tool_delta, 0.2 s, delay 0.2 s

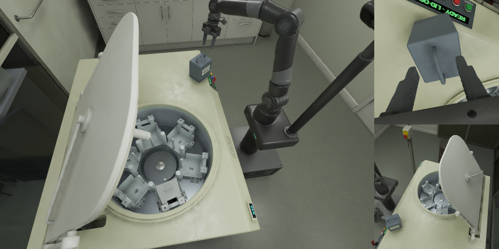R 142 700 1061, -12 98 -14, 72 -1 -69, 55. Camera 1832, 1 84 54, 100 -1 0

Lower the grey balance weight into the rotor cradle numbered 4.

R467499547500500500478
